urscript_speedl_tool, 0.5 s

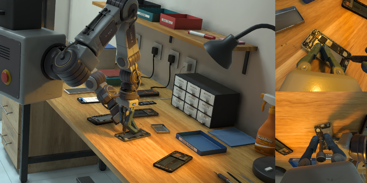R 21 614 1580, 0 100 0, -68 0 74, 12. L 63 673 1641, 69 64 -34, -44 0 -90, 0. Base. Camera 688, 3 30 95, 99 -11 0

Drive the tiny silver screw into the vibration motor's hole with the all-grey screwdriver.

speedl(in_tool([-0.001, 0.002, 0.007, 0.00, 0.00, 0.41]), a=5) # right
rq_move(255) # right
speedl(in_tool([0.000, 0.000, 0.000, 0.00, 0.00, 0.00]), a=5) # left
rq_move(255) # left
set_base([0.000, 0.000, 0.000])
